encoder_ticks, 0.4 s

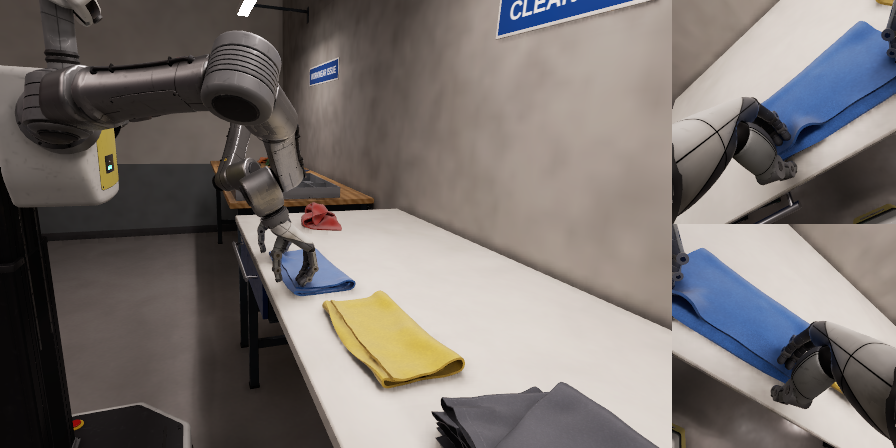R joints 85 62 -105 116 -128 54 -91, 523 -208 858, -17 0 -98, 98 0 -17, 35, tips 14 25 134, 25 76 135, 7 76 135, -11 77 132. L joints 98 32 -123 123 42 -59 132, 525 16 858, -17 0 -99, -99 0 17, 35, tips 14 -25 134, 25 -76 135, 6 -76 135, -11 -77 131. Torso joints 731. Base. Camera 310 -1114 1227, 33 91 -24, 94 -33 3
3019,2756,857,3369,596,2661,1009,35,14,25,134,25,76,135,7,76,135,-11,77,132,3168,2417,649,3452,2529,1374,3551,35,14,-25,134,25,-76,135,6,-76,135,-11,-77,131,731,0,0,2048

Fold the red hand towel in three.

3023,2760,852,3380,625,2666,997,35,14,25,134,25,77,136,7,77,135,-11,77,132,3171,2429,650,3476,2546,1378,3545,35,15,-24,134,25,-76,135,6,-76,135,-11,-77,132,732,0,0,2048
